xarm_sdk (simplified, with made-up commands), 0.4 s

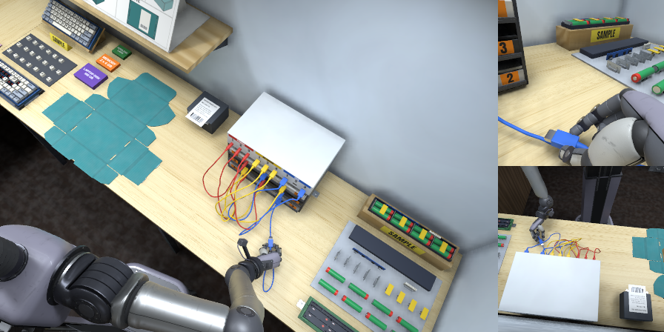R 377 -450 29, 67 18 -72, 26 -97 0, 5, tips 11 27 104, 13 51 105, 6 37 54, -8 35 48. Base. Camera 81 -424 1130, 44 12 -89, 36 -93 5
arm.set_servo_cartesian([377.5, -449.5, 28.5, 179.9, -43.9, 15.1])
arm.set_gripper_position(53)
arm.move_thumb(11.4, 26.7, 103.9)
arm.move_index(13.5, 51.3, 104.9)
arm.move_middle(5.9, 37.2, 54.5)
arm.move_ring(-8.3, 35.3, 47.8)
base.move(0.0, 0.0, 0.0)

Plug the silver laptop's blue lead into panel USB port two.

arm.set_servo_cartesian([378.2, -453.3, 18.7, 179.9, -43.9, 15.1])
arm.set_gripper_position(0)
arm.move_thumb(13.4, 30.2, 102.9)
arm.move_index(13.5, 48.3, 103.9)
arm.move_middle(5.8, 37.2, 56.0)
arm.move_ring(-8.3, 35.2, 50.5)
